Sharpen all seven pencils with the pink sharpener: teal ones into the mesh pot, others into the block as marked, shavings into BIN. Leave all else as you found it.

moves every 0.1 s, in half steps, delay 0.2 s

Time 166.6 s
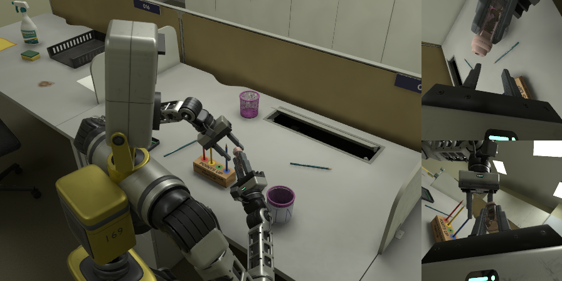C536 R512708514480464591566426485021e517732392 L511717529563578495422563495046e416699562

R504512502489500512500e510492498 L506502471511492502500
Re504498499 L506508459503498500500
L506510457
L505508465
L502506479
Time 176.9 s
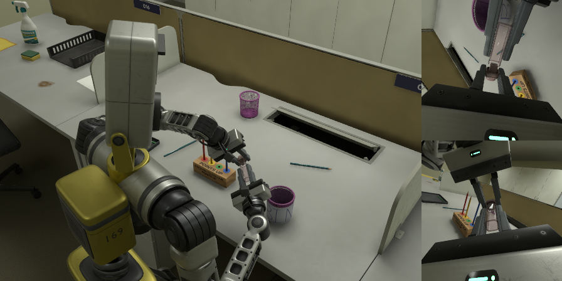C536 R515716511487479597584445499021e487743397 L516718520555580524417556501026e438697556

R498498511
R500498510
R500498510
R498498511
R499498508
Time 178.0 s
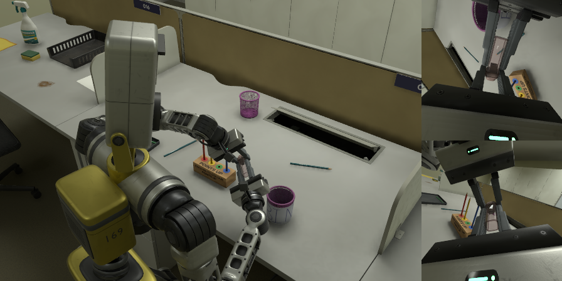C536 R515715516487479597584445500021e489744400 L516718521555580525417556501026e438697556

R495492528
R496494525
R496494522
hold
hold
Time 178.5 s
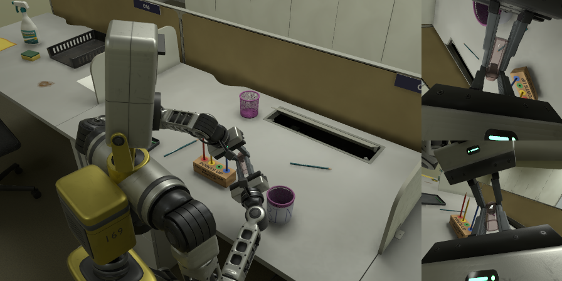C536 R514715519487479597584445500021e490744403 L516717524554579527417556500026e438696557

R495496511
R497498502
R499502491
R501504484
R501502487
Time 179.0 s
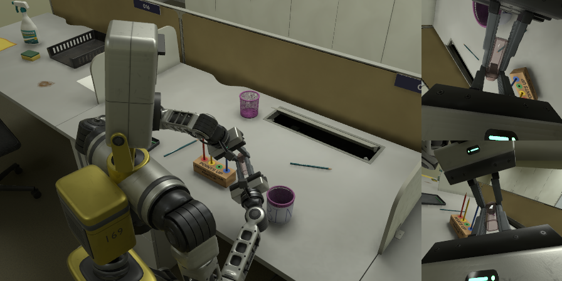C536 R514715517487479597584445499021e489744402 L516717522554580526417556500026e438696557

R501502492
hold
hold
R501500502
L500498503500500500520
R501498502
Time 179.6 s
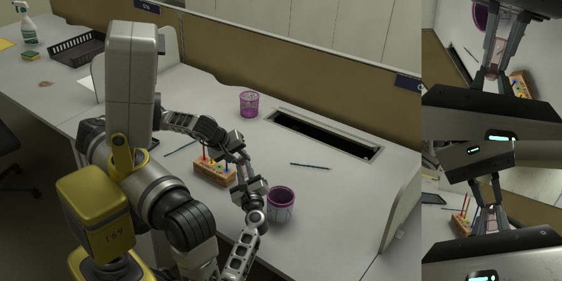C536 R515716515488479597584445499021e488744400 L516718520555580525417556501026e439697556

hold
hold
hold
hold
R500494503502500486500 L496496512
R498484504504502468500 L494492526
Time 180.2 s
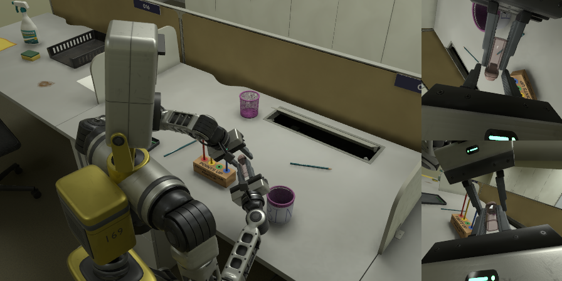C536 R515715516487479597584446499021e489744400 L516718520555580525417556501046e439697556

R499472506509506443500 L494486543497494500500
R500460507512508420500 L494482558492486496500
R500458510514510409500 L501480578483464490500
R499460508515510406500 L505482594474442484500
R499462508519510406500 L500484608469430480500
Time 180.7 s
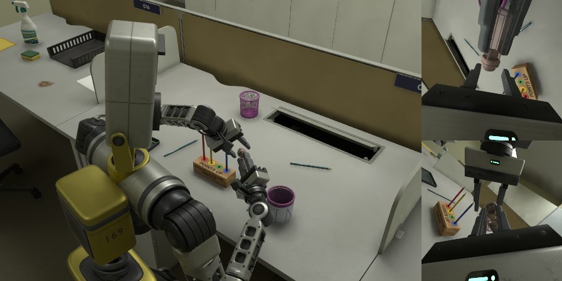C536 R515708517481479596547412490021e493743403 L515714532554580526419558491046e433695560

R500464510521510405500 L490486617466422480500
R500470510521510405500 L477492621465420481500
R499474508521508405500 L466498619466420480500
R499476508524508405500 L457504616467422481500
R500480510527508406500 L448510610469424483494e467512501
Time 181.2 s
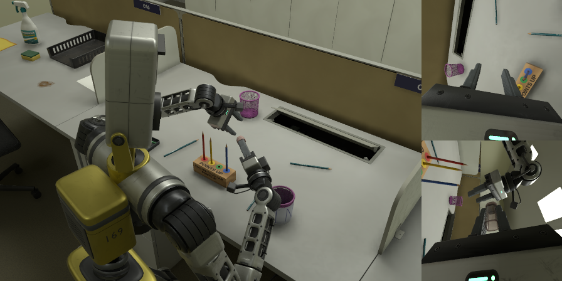C536 R514699520472482594458414471021e503741408 L511711563546581537461556427046e424696562

R500484510527508406500 L439514604470424482500
R500488510527508406500 L431520600471424484500
R500492510529506406500 L425524595472424485500
R501494509529504406500 L417526587474426484500
R500498507529504406500 L413528581475426486500
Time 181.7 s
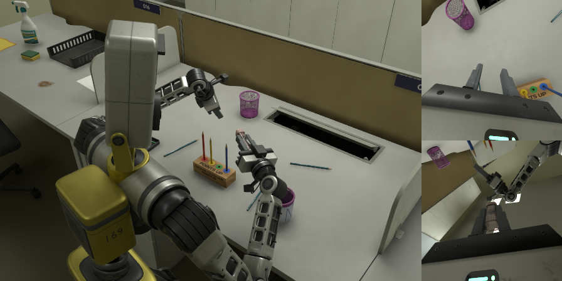C536 R514694522465487593408489463021e511737412 L495715593531586541533531411040e414698563

R499500508532504407500 L408532574476426487500
R500506510533502408500 L404536565476426487500
R501508509535502407500 L398538557476426487500e461510493
R501512509535502407500 L395538549478428489500
R501516509536500409500 L392540541477428492500
